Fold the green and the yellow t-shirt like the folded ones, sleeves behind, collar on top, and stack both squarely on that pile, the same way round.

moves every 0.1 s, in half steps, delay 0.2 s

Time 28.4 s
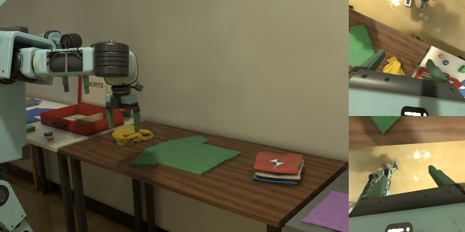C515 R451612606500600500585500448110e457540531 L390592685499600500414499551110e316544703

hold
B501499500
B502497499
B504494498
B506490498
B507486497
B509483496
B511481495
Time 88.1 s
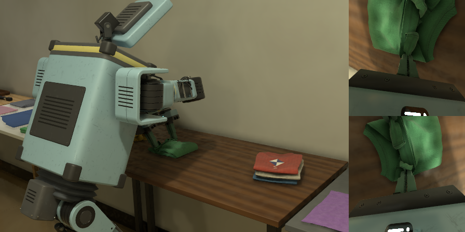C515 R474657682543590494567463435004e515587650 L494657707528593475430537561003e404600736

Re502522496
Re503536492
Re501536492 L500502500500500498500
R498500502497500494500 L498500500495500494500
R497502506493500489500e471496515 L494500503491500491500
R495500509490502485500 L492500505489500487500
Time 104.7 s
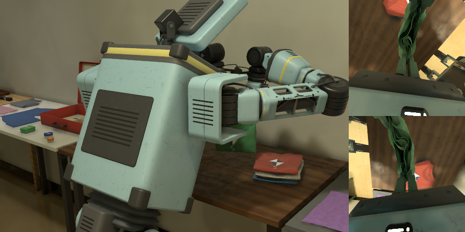C515 R567605608485599506535500594007e616575545 L540603618511599496465500406006e484557678

B500497500
B500495500
B500494500
B500494500
B500494500
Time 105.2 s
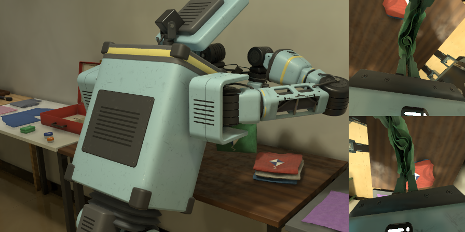C515 R568605607485599506535500594007e616575544 L541603617511599496465500406006e485557677

B500493500
B500492500
B500491500
B500491500
B500490500
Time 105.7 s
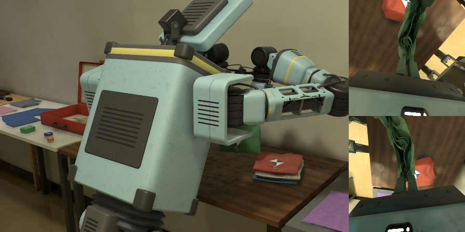C515 R571605605485599506535500594007e619575542 L544603615511599496465500406006e488557675

B500490500
B500490500
B500490500
B500489500
B500489500
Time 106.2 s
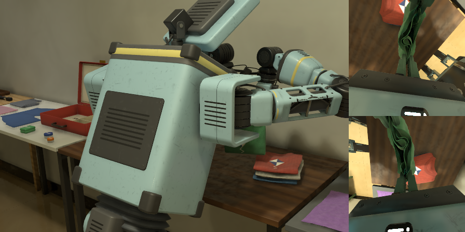C515 R575605601485599506535500594007e623575538 L548603611511599496465500406006e492557671

B500489500
B500490500
B500490500
B500490500
B500490500
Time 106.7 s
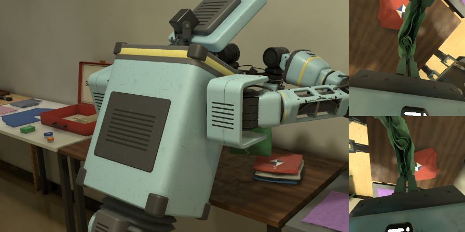C515 R579605597485599506535500594007e628575534 L553603607511599496465500406006e496557667

B500490500
B500491500
B500492500
B500492500
B500493500
